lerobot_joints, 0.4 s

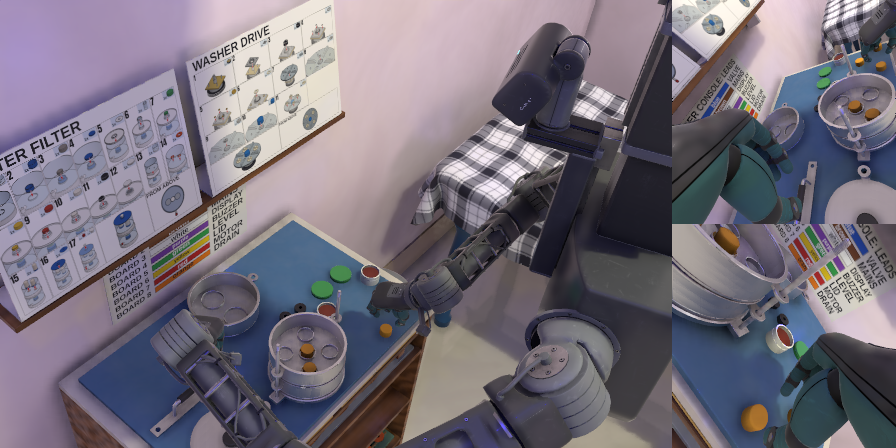R joints 19 43 -70 121 -9 -89 70, 373 -170 70, 0 -28 -96, 100 -5 2, 23, tips 15 20 125, 15 73 126, 6 43 74, -10 40 66. L joints 53 41 -50 79 89 -72 -50, 602 211 247, 0 0 -100, -29 96 0, 26, tips 15 -26 124, 21 -67 126, 4 -67 125, -13 -68 121. Torso joints 456. Base. Camera 156 933 1390, 23 -69 -68, -93 -37 7
{"right_j1.pos": 19.3, "right_j2.pos": 43.0, "right_j3.pos": -70.0, "right_j4.pos": 120.7, "right_j5.pos": -8.5, "right_j6.pos": -88.9, "right_j7.pos": 69.8, "right_grip.pos": 24, "right_thumb_x.pos": 14.9, "right_thumb_y.pos": 20.2, "right_thumb_z.pos": 124.6, "right_index_x.pos": 15.2, "right_index_y.pos": 72.9, "right_index_z.pos": 125.5, "right_middle_x.pos": 6.1, "right_middle_y.pos": 43.3, "right_middle_z.pos": 74.0, "right_ring_x.pos": -10.1, "right_ring_y.pos": 40.1, "right_ring_z.pos": 65.9, "left_j1.pos": 53.3, "left_j2.pos": 41.4, "left_j3.pos": -49.6, "left_j4.pos": 79.1, "left_j5.pos": 88.5, "left_j6.pos": -72.3, "left_j7.pos": -49.8, "left_grip.pos": 27, "left_thumb_x.pos": 14.9, "left_thumb_y.pos": -26.2, "left_thumb_z.pos": 124.1, "left_index_x.pos": 21.2, "left_index_y.pos": -67.4, "left_index_z.pos": 125.6, "left_middle_x.pos": 4.0, "left_middle_y.pos": -67.4, "left_middle_z.pos": 124.9, "left_ring_x.pos": -12.8, "left_ring_y.pos": -68.3, "left_ring_z.pos": 121.3, "t1.pos": 456.3, "forward.pos": 0.0, "left.pos": 0.0, "turn_left.pos": 0.0}

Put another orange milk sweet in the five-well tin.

{"right_j1.pos": 18.3, "right_j2.pos": 42.4, "right_j3.pos": -70.6, "right_j4.pos": 117.9, "right_j5.pos": -10.0, "right_j6.pos": -86.6, "right_j7.pos": 70.9, "right_grip.pos": 24, "right_thumb_x.pos": 15.0, "right_thumb_y.pos": 19.6, "right_thumb_z.pos": 124.7, "right_index_x.pos": 15.1, "right_index_y.pos": 73.5, "right_index_z.pos": 125.4, "right_middle_x.pos": 6.5, "right_middle_y.pos": 44.0, "right_middle_z.pos": 74.1, "right_ring_x.pos": -10.1, "right_ring_y.pos": 40.1, "right_ring_z.pos": 65.7, "left_j1.pos": 53.3, "left_j2.pos": 41.5, "left_j3.pos": -49.6, "left_j4.pos": 79.1, "left_j5.pos": 88.5, "left_j6.pos": -72.3, "left_j7.pos": -49.8, "left_grip.pos": 28, "left_thumb_x.pos": 14.8, "left_thumb_y.pos": -26.3, "left_thumb_z.pos": 124.0, "left_index_x.pos": 21.2, "left_index_y.pos": -67.4, "left_index_z.pos": 125.6, "left_middle_x.pos": 3.2, "left_middle_y.pos": -67.9, "left_middle_z.pos": 124.8, "left_ring_x.pos": -12.8, "left_ring_y.pos": -68.3, "left_ring_z.pos": 121.3, "t1.pos": 456.3, "forward.pos": 0.0, "left.pos": -0.1, "turn_left.pos": 0.0}
